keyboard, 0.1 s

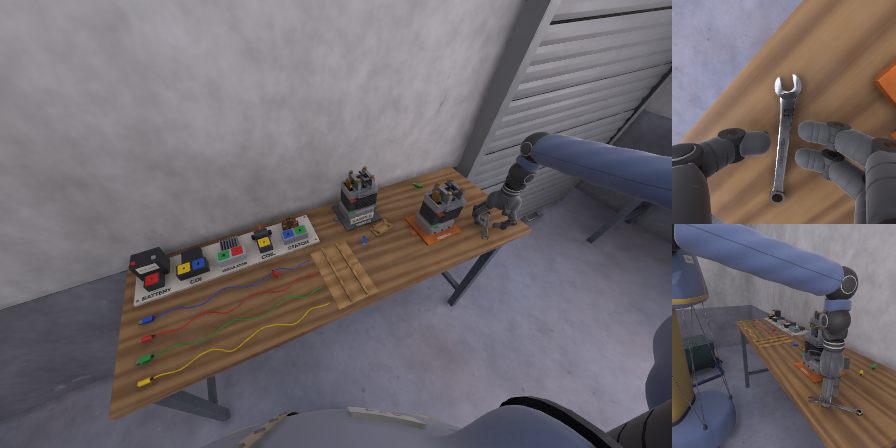R 627 777 697, 1 100 -1, -91 1 41, 25, tips 0 -25 159, 15 23 160, -15 23 160. Base. Head -4 47. Camera 800, 0 74 67, 100 1 0

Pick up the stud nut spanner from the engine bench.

> f2 s1 x1
